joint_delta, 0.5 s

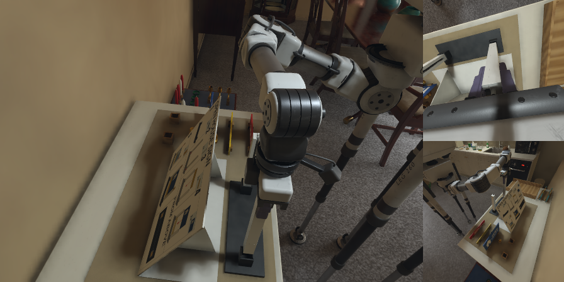R joints 3 109 -82 99 -70 94 -81, 560 377 264, 0 0 -100, 1 100 0, 24. Torso joints 647. Base. Camera 654 683 698, 3 -74 -67, -99 -9 5

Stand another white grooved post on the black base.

R502492490512487486506476 B500500500
